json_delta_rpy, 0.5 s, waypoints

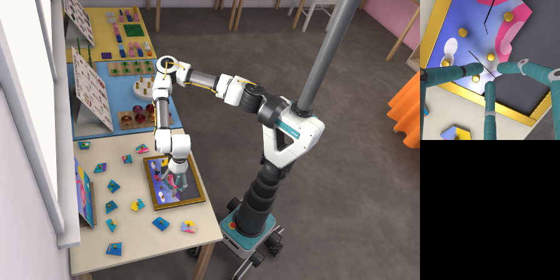R 381 -271 57, 0 -1 -100, -86 51 0, 21, tips 0 -17 199, 15 9 199, -14 9 199. Base. Camera 1061 312 1328, -58 -39 -72, -67 72 16

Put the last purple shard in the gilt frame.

{"arm": {"position": {"x": 63.4, "y": 147.8, "z": -5.6}, "rotation": {"roll": 0.4, "pitch": -0.1, "yaw": 0.5}, "thumb": {"thumb_x": 0.0, "thumb_y": -0.1, "thumb_z": 0.0}, "index": {"index_x": 0.1, "index_y": 0.0, "index_z": 0.0}, "middle": {"middle_x": -0.1, "middle_y": 0.0, "middle_z": 0.0}}, "base": {"forward": 0.0, "left": 0.1, "turn_left": 0.0}}
